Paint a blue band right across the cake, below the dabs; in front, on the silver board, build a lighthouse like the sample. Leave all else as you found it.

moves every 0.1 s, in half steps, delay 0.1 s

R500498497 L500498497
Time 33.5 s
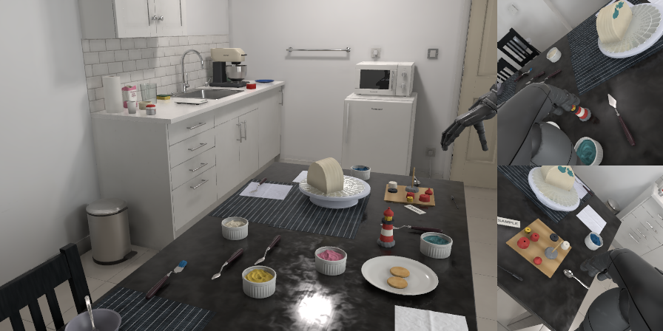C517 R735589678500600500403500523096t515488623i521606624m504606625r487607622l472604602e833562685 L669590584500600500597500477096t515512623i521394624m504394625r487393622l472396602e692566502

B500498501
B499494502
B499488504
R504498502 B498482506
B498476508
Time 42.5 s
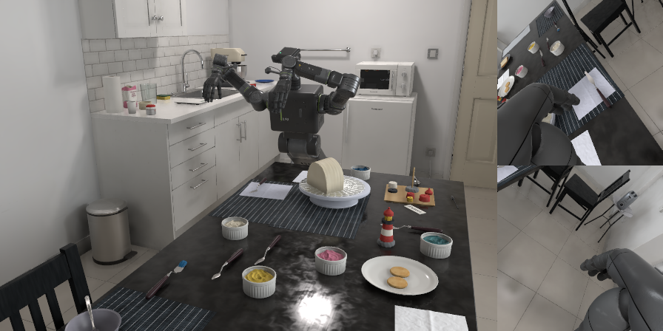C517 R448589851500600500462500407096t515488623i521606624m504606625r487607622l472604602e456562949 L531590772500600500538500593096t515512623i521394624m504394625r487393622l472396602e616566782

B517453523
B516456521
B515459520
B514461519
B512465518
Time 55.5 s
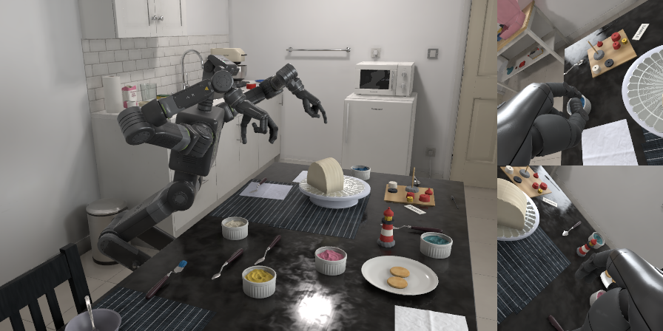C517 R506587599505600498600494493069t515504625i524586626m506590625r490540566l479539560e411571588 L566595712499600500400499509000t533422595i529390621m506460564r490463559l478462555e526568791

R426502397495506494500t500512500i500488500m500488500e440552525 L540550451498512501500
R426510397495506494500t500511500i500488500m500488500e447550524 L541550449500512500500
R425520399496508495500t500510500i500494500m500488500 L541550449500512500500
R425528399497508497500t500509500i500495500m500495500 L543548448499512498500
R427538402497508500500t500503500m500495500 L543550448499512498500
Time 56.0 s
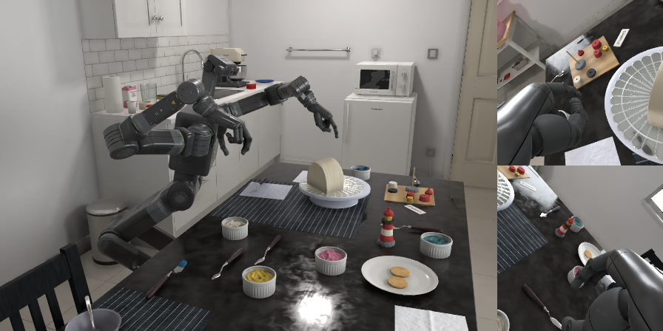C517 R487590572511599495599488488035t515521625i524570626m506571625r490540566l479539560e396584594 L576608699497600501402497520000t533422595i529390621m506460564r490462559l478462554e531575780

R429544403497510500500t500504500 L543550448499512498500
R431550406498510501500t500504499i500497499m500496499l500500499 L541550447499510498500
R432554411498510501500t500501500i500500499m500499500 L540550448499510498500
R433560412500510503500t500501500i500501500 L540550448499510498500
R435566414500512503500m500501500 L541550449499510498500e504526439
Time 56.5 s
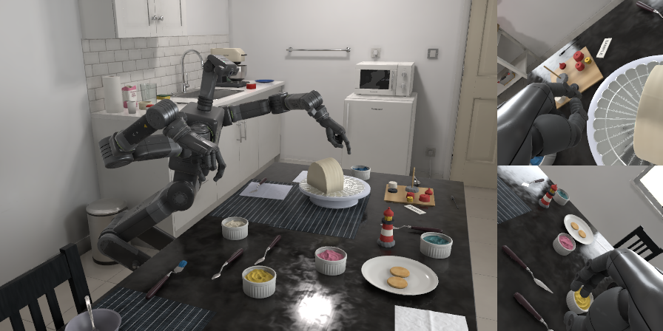C517 R468604545511599494597488480027t515526624i524567625m506567625r490540566l479539559e390595598 L588623684498600500405498530000t533422595i529390621m506460564r490462559l478462554e535585764

R437572417501512504500 L541548449500508497500
R438574421502510506500l500500501 L537546453499508496500
R438578421502510506500i500499500 L529546463497506497500
R440582423502512506500 L522542473497504497500
R442582429502512506500 L513536484499502498500
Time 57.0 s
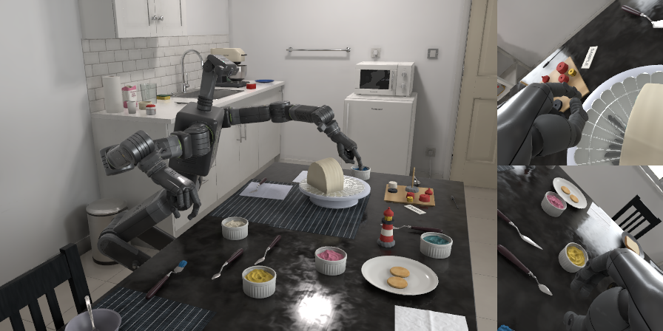C517 R454623526507600496595492471027t515526624i524568625m506568625r490540566l478539560e391600596 L597634673499600500407499536000t533422595i529390621m506460564r490462559l478462554e535591753

R442586429502512506500 L507536489499502498500
R447584435504512507500 L506532495
R451582439504512507500 L505534496
R463564453502510506500 L502530499
R474544469 L500524500
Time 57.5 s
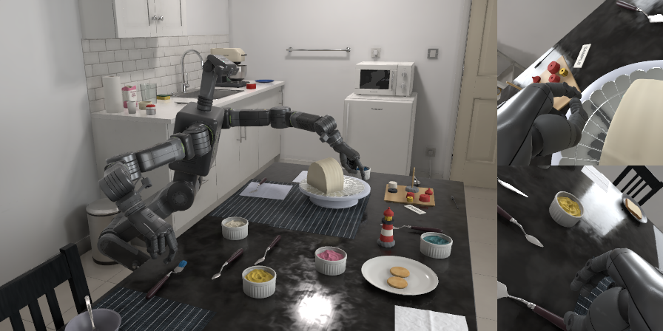C517 R440645509501600500592499461027t515526624i524567625m506568625r490540566l478539560e398606590 L599643671500600500407500537000t533422595i529390621m506460564r490462559l478462554e535597749

R487520485501502502500 L500514503500502500500
R495504497
hold
hold
hold
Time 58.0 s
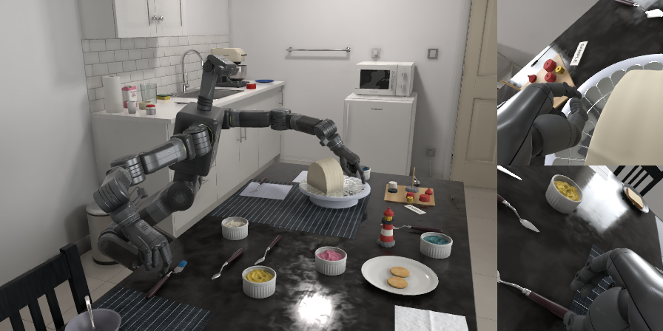C517 R437649505500600500592500460027t515526624i524567625m506568625r490540566l478539560e401607588 L599646671500600500407500538000t533422595i529390621m506460564r490462559l478462554e535599749

hold
hold
R500494503 L497496503
hold
L498496504
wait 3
L498502501
L501510502
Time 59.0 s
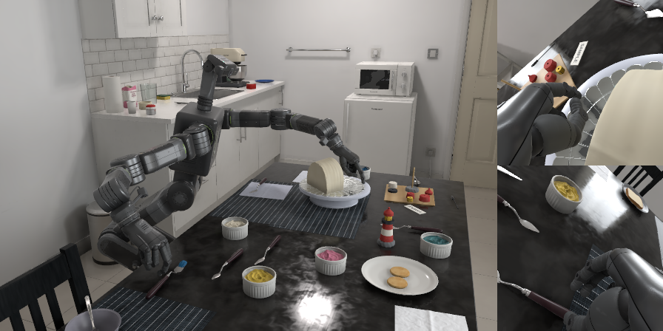C517 R437649505500600500592500460027t515526624i524567625m506568625r490540566l478539560e401607588 L599646671500600500407500538000t533422595i529390621m506460564r490462559l478462554e535599749

L501516502
L501512502
L498506501
hold
L499502508
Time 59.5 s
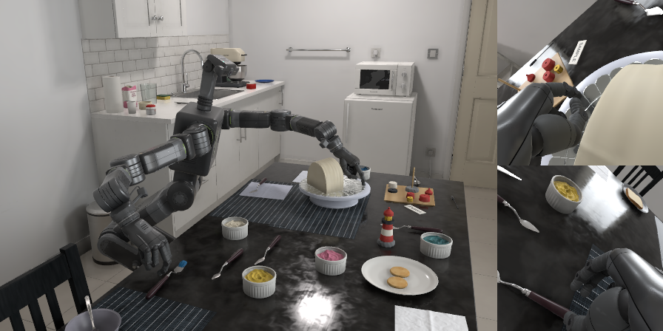C517 R437649505500600500592500460027t515526624i524567625m506568625r490540566l478539560e401607588 L599648670500600499407501538000t533422595i529389621m506460564r490462559l478462554e535600749

L500502521
L498502535i499502501
L496502551
L491502560
L485502565i500504502
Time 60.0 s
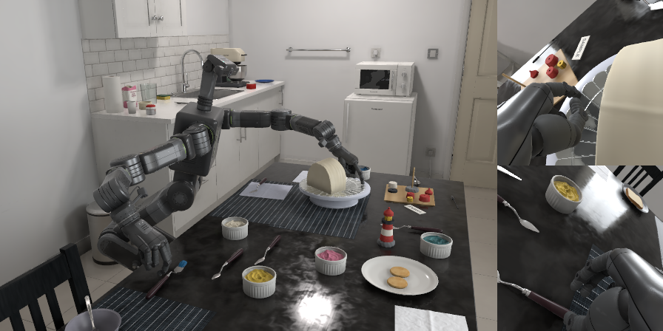C517 R437649505500600500592500460027t515526624i524567625m506568625r490540566l478539560e401607588 L598648678501600499407501538000t533422595i528388621m506460564r490462559l478462554e537601759

L479502565501502502500
L472504563
L464504559
L457504555503502503500
L452504549i500503501
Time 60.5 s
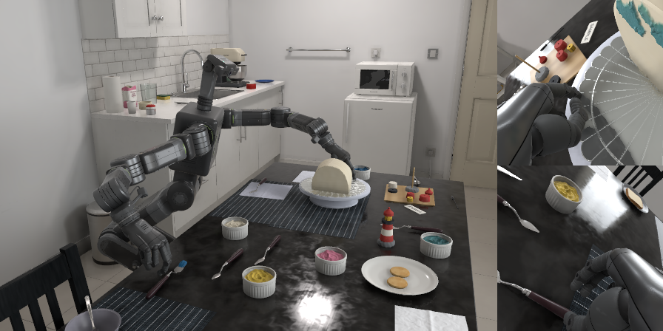C517 R437649506500600500592500460027t515526624i524567625m506568625r490540566l478539560e401607588 L592648692502600499408502539000t533422595i529389621m506460564r490462559l478462554e536601777

L448504541
L442504536501502504500
L439504530
L437504522i501503501
L436504515503502503500
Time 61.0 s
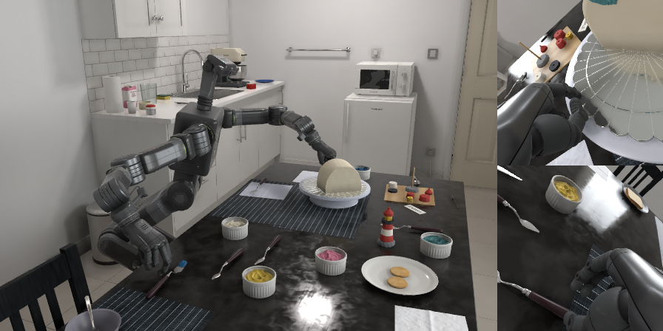C517 R437649506500600500592500460027t515526624i524567625m506568625r490540566l478539560e402607588 L578648701501600499408501540000t533422595i528390621m506460564r490462559l478462554e533602789

L436504507
L433504499501502502500i501503500
L435504492501502502500
L437504485
L439504478503502503500
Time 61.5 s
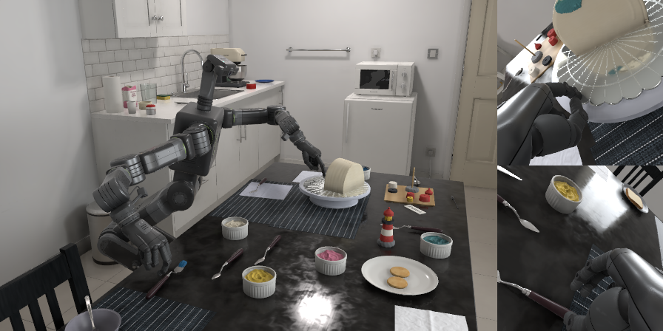C517 R437649505500600500592500460027t515526624i524567625m506568625r490540566l478539560e402607588 L562648701502600499409502541000t533422595i530391621m506460564r490462559l478462554e533602791

L444504471i499502501
L453504469503502503500i499502501
L464504476
L476504484i499503502
Li499504502
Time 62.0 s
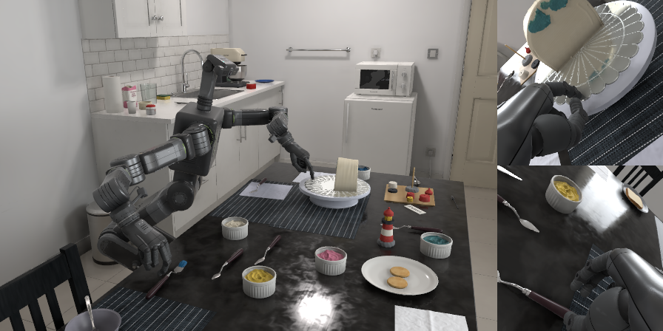C517 R437649505500600500592500460027t515526624i524567625m506568625r490540566l478539560e401607588 L551648694501600499409501542000t533422595i529390621m506460564r490462559l478462554e534603785

hold
hold
R504514505498496501500
R505534506498494501500
R505550503500494500500
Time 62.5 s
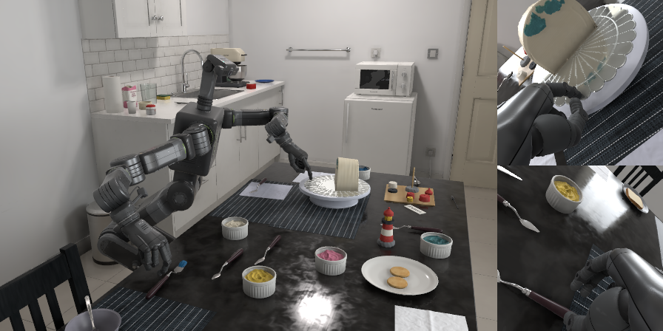C517 R437651506500600500592500461027t515526624i524567625m506568625r490540566l478539560e402609588 L550648693501600499409501542000t533422595i529389621m506460564r490462559l478462554e535603783

R503552503t500503500i500497500m500498500 Li499505502
R503544503500498500500t500505500i500495500m500496500
R500530503t500505500i500495500m500496500
R501514502t500505500i500495500m500496500 L498502504
Rt500504500i500495500m500496500
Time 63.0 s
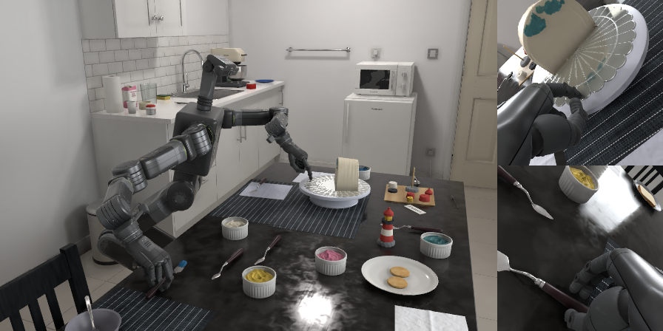C517 R438662506500600500593500464018t515531624i524563625m506564625r490540566l478539560e403614588 L550648693501600499409501542000t533422595i529390621m506460564r490462559l478462554e535603783

Rt500504500i500495500m500496500 L500504503
Rt500504500i500495500m500496500
Rt499500500i500499500m500496500
Rt500503499i499498499m500499500 L498502504
Rt501509497i499495498m500498498r500500498l501500498
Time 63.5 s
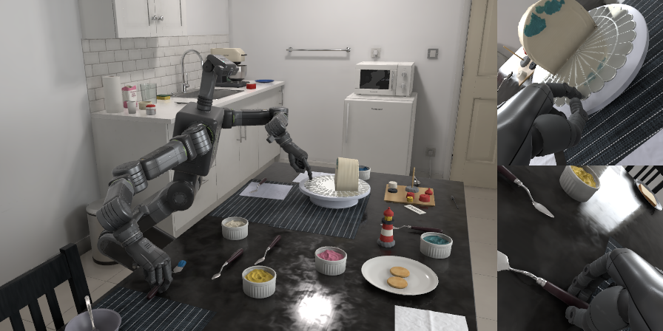C517 R438662506500600500593500464011t515533625i524558626m506559626r490540566l478539560e403614588 L550648693501600499409501542000t533422595i529390622m506460564r490462559l478462554e535603783

Rt501516495i499493497m500496497r500500497l501500497 L500504503
Rt501517494i499492497m500494497
R500486503t501515495r500500497l501500497 Li500505501
R500466503r500500497
R508446506500502497500t502514495l501500498 Li500504501
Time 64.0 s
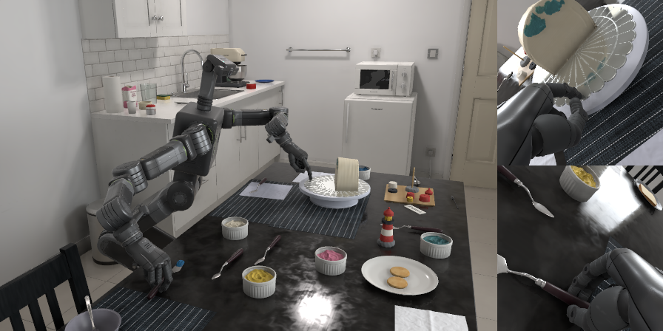C517 R438661506500600500593500464009t515535624i524558625m506560625r490540562l479539556e402613588 L550648692501600499409501542000t533422595i529391621m506460564r490462559l478462554e535603783

R523432512502504493500r500500497l500500498 L500502506
R549432524504510486500 Li499504502
R578440539508514478500r500501497l500500498 L498504504
R598450551508516472500e473504523 L500504503
R606452554510516468500m499493497r500501498l500501498e478512521
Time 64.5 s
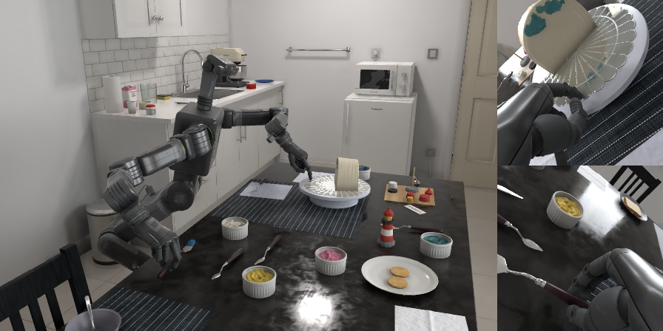C517 R450646512512599503590491456009t515535624i524558625m506560625r490540559l479539553e397610591 L550648693501600499409501542000t533422595i529391622m506460564r490462559l478462554e535603783

R606456557511514470500 Li499504501
R609454560511512470500 L500502503
R605458563511510473500r499501499l500501499
R605458565510508471500 Li499503501
R602462565509506474500
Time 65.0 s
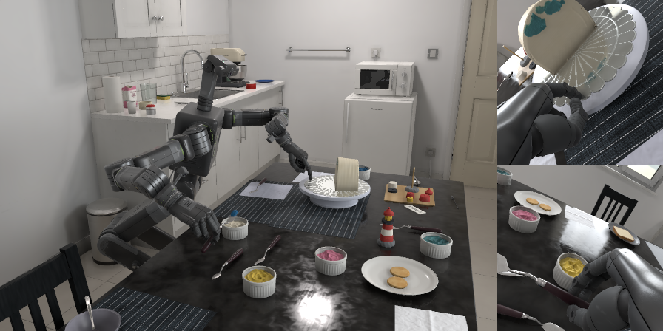C517 R476636525534593509581475446009t515535624i524558625m506560625r490541557l478540552e395613594 L550648693501600500409501542000t533422595i529391621m506460564r490462559l478462554e535603783

R602462568509504474500t503514495r500502499l500501500
R602462571508502475500
R602464574506500476500
R603466575505498478500
R602466577505496478500 Li500502501
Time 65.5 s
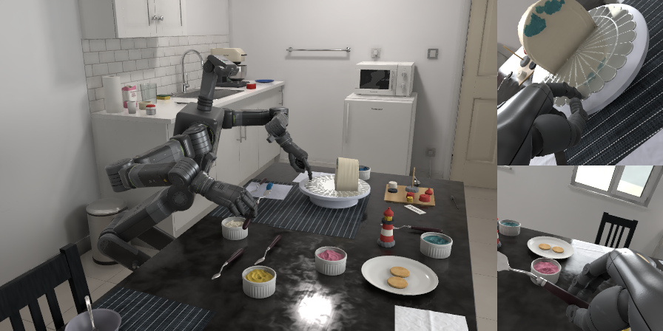C517 R505626545556582514571461441009t516535624i524558625m506559625r490543556l478542551e397612592 L550648693501600500409501542000t533422595i528391621m506460564r490462559l478462554e535603783

R597468578503494479500e532488473
R597470580502492480500e541484468
R598470585500492482500e548480464
R596472586499492483500e556490463
R595474590497490484500e563510463
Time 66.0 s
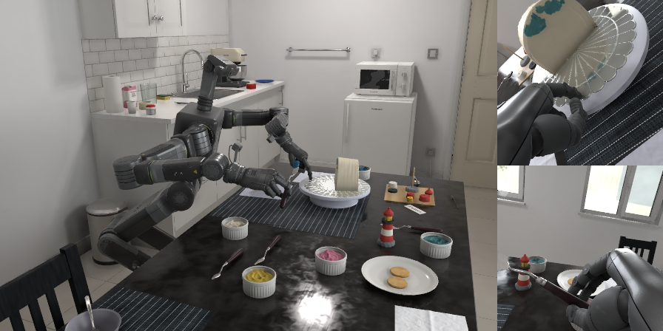C517 R531618565568571519567451445009t516535624i524558625m506559625r490543556l478542551e408607584 L550648693501600500409501542000t533422595i529391622m506460564r490462559l478462554e535603783

R592476590496490485500e578524463
R592474590493488485500e585522464 Le500498497
R590478594490488488500
R589478595488488489500
R584480596485488489500
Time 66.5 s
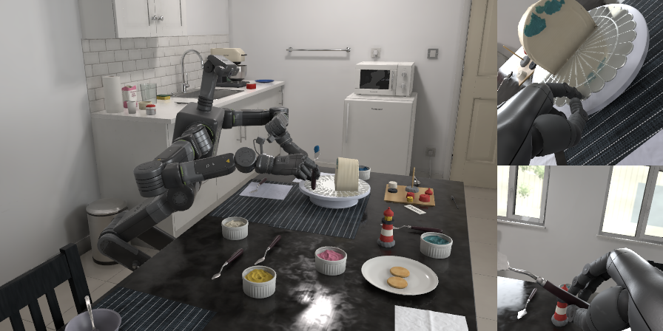C517 R555612589574564522566440455009t516535624i524558625m506559625r490543556l478542551e430611575 L550648693501600500409501542000t533422595i529391622m506460564r490462559l478462554e535603783

R584482599484486490500
R582484603482486491500 Li500501500
R581486605481486490500
R577488603478486490500
R575488607477484491500e616434520
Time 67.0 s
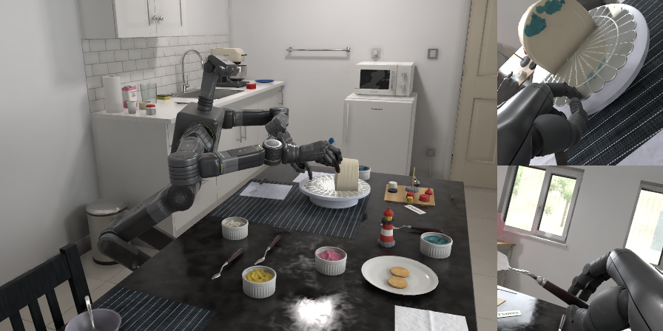C517 R577609614576561522565429474009t516535624i524558625m506559625r490543556l478542551e458596572 L550648693501600500409501542000t533422595i529391621m506460564r490462559l478462554e535603783

R575490610474484491500e620438530 L497500503
R573490614471484490500e621446541 Li500501501
R570496614469484492500e615458549 L497502503
R566494615467484492500e609462557
R564496616464484491500e604464567
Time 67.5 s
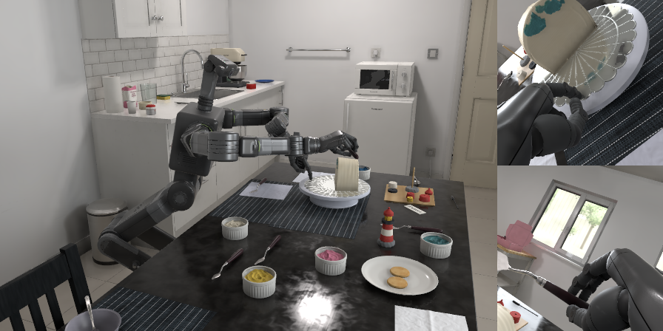C517 R596607642577561518561421501009t516535624i524558625m506559625r490543556l478542551e488583583 L550648693501600500409501542000t533422595i529390621m506460564r490462559l478462554e535603783

R561498619463484490500e602468577
R560504620461484488500e595472582
R557504620458484488500e589474593 L500500503
R554504619457484487500e580476597
R552504621456482485500e572482604 Le500502500
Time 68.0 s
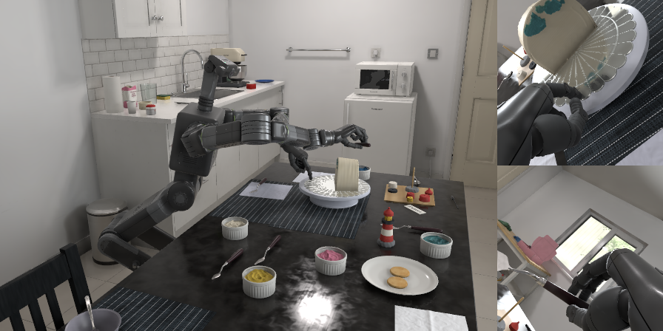C517 R612608672581558509551423537009t516535624i524558625m506559625r490543556l478542551e511575606 L550648693501600500409501542000t533422595i529390622m506460564r490462559l478462554e535603783

R551508622456482485500t501514495i498492497e565492608
R548510622453482485500e557494614
R544516623452482483500e550498620
R543516618452482480500e542516611 Li499501500
R539512614453482479500e537538600
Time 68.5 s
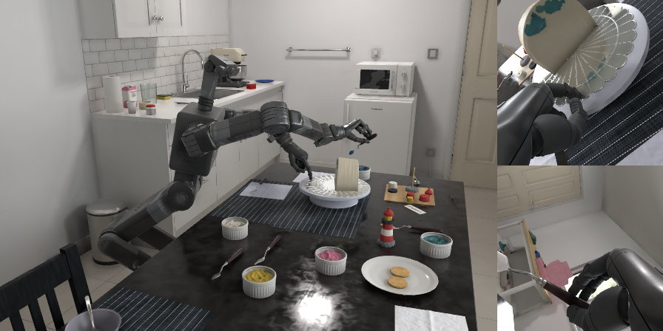C517 R625611703588548500532440573009t515535624i524557625m506559625r490543556l478542551e525574635 L550648693501600500409501542000t533422595i529390622m506460564r490462559l478462554e535603783

R532514593459484482500e529550578
R523508570469488485500e521546558
R511506538482492491500e512532532
R503502516492496496500e506520513 L497502500
Li500502501
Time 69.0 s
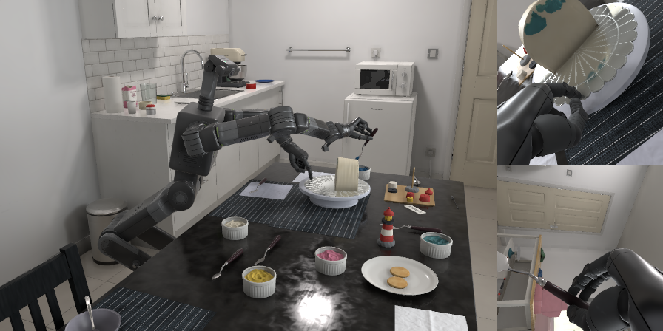C517 R631614722593537498518459590009t515535624i524557625m506559625r490543556l478542551e529582648 L550648693501600500409501542000t533422595i528389621m506460564r490462559l478462554e535603783

L497500500
hold
Li500503501
R499498498 L498502501
R497498497
L497500500i500503501
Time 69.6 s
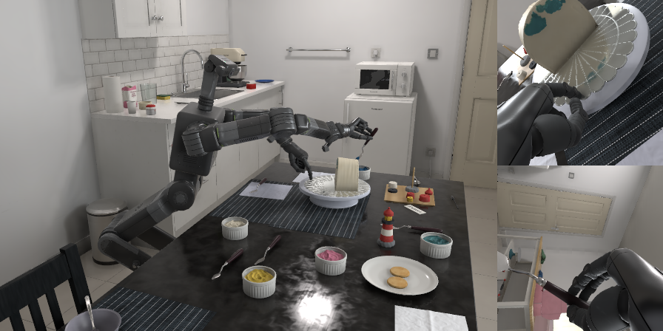C517 R632614722593536499517460590009t515535624i524557625m506559625r490543556l478542551e529582648 L550648693501600500409501542000t533422595i529390621m506460564r490462559l478462554e535603783

R497498497 L497500500
hold
L498502501
hold
R497500500
R497516500501502502500 L497500500
R500536500503502503500
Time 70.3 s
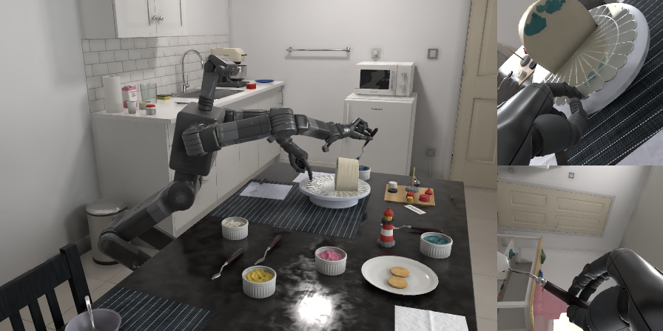C517 R632615722593536499517460590009t515535624i524557625m506559625r490543556l478542551e529582647 L550648693501600500409501542000t533422595i529390621m506460564r490462559l478462554e535603783

R498552501505504503500 L497502500
R500560500505504503500
R501558502505504503500e508546512
R507550499504504502500 L498500501
R513528497
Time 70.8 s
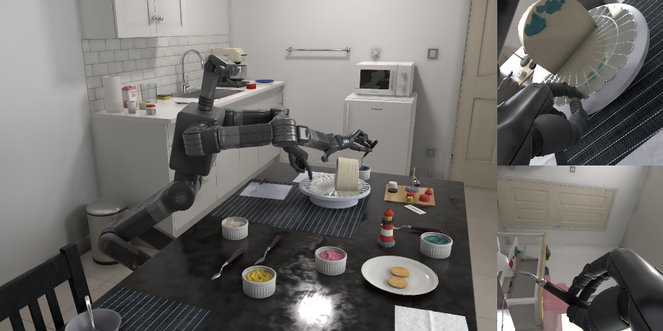C517 R633630722592540497522457588009t515535624i524557625m506559625r490543556l478542551e531594649 L550648693501600499409501542000t533422595i529390621m506460564r490462559l478462554e535603783

R519510494
R523498493
R523498493
R523492493
R519482494
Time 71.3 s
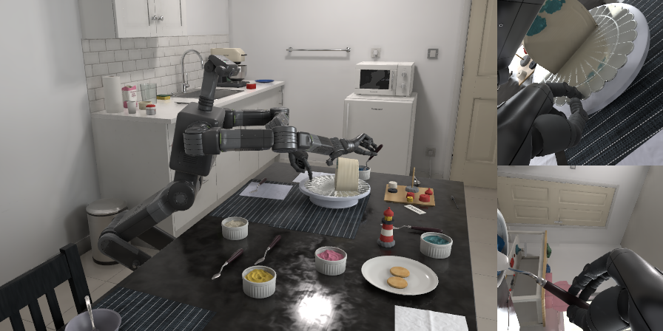C517 R639631721592540497522457587009t515535624i524557625m506559625r490543556l478542551e532600652 L550648693501600500409501542000t533422595i529390621m506460564r490462559l478462554e535603783

R510462497
R500442497 Li499502501
R493430495
R490428488502498499500
R482430473503494497500e492454460 L497502500
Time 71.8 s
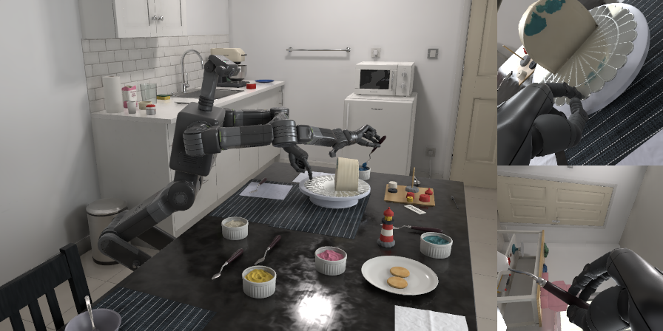C517 R640620720592540497522457587009t515535624i524557625m506559625r490543556l478542551e531594652 L550648693501600500409501542000t533422595i529390621m506460564r490462559l478462554e535603783

R469434458505490496500
R455440438506488492500
R441448427509486489500
R431452419510488487500
R426458421506490485500 Li500503501
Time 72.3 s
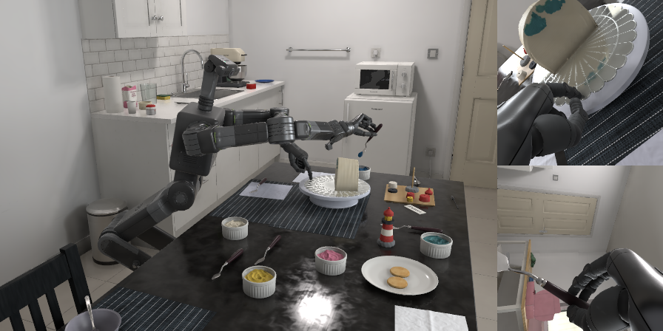C517 R630605706594534507511451586009t515535624i524557625m506559625r490543556l478542551e527586632 L550648693501600499409501542000t533422595i528390621m506460564r490462559l478462554e535603783

R421468425504492483500e449518391
R415476428503496482500
R409486433500500479500
R407494440499506477500
R404506445498512476500e441516430
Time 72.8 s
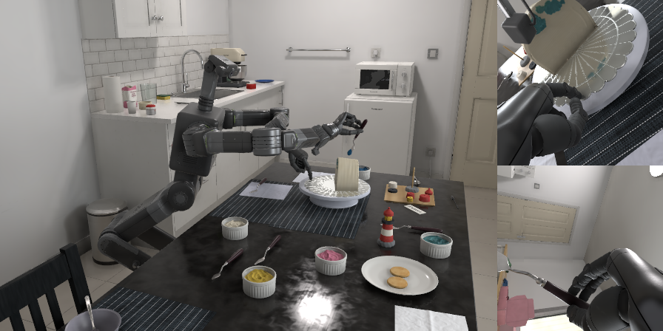C517 R609598688598518511500448585009t515535624i524557625m506559625r490543556l478542551e514589604 L550648693501600499409501542000t533422595i529390621m506460564r490462559l478462554e535603783

R401516451495516475500e445510444 L498500504
R401526458491520474500
R399532465488524473500
R403542472488528476500 L498502501
R410542477486530478500e488532489
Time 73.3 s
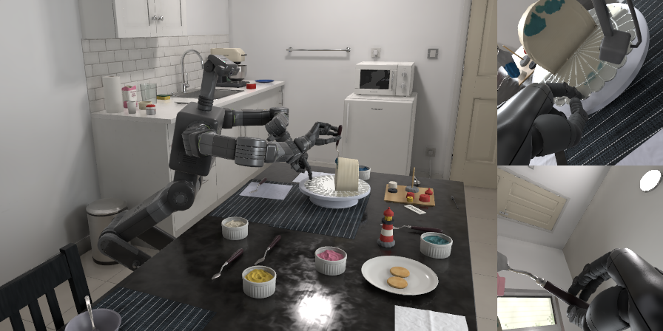C517 R582604675600494492504454588009t515535624i524557625m506559625r490543556l478542551e499595589 L550648693501600500409501542000t533422595i529390621m506460564r490462559l478462554e535603783

R426538484487528482500e500524497
R447528490491522486500
R472516498494512492500
hold
L497500503i500502501
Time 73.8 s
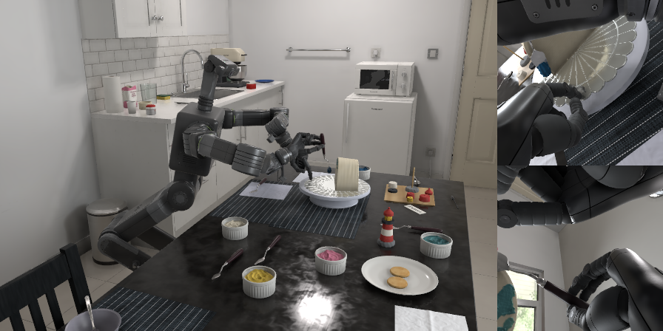C517 R570609671596483478513459590009t515535624i524557625m506559625r490543556l478542551e499600589 L550648693501600500409501542000t533422595i529391621m506460564r490462559l478462554e535603783

R498500501
hold
R504500499
R513500497503500500500
R522500495504500499500 Li499502501
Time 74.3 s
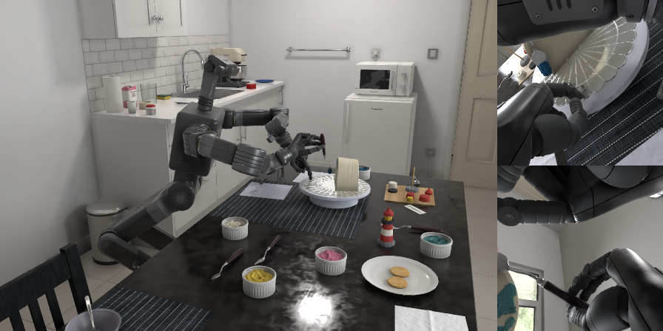C517 R572610671596483478513459590009t515535624i524557625m506559625r490543556l478542551e499600589 L550648693501600500409501542000t533422595i529390622m506460564r490462559l478462554e535603783

R526500494506500500500
R525500492506500500500
R523500491504500499500 Li500502500
R515502484504500499500 Li500501500
R505500475e485496489 Li500502500
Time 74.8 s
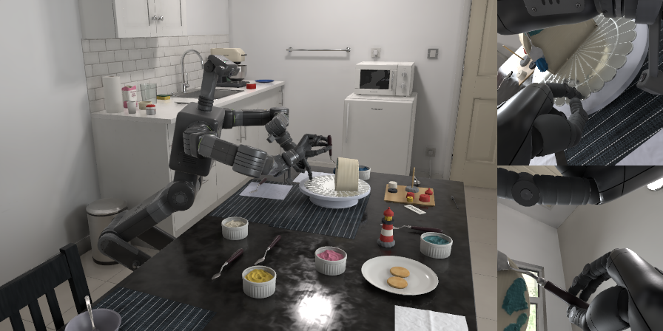C517 R578611668596484478513454588009t515535624i524557625m506559625r490543556l478542551e499601589 L550648693501600500409501542000t533422595i528390621m506460564r490462559l478462554e535603783

R495498470
R493496470 Li500502501
R493498470 Li500503501
R494498468
R493498470
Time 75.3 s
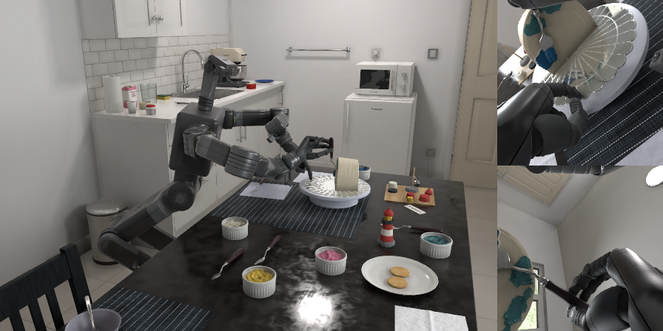C517 R577611660596484477513454588009t515535624i524557625m506559624r490543556l478542551e492601584 L550648693501600500409501542000t533422595i529390621m506460564r490462559l478462554e535603783

R493496467
R493496470 Li500503502
R493498470e471492485
R493498470
R494498468 Li500502501
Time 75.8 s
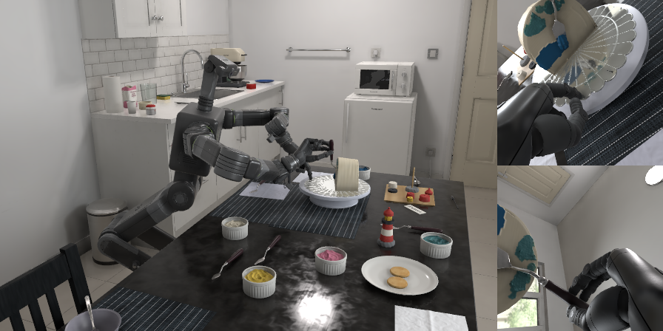C517 R575611651596484477513454588009t515535624i524557625m506559624r490543556l478542551e484600579 L550648693501600500409501542000t533422595i529390622m506460564r490462559l478462554e535603783

R494498468 Li500501500
R494498468
R493498467
R493498470 Li500502501
R493496470
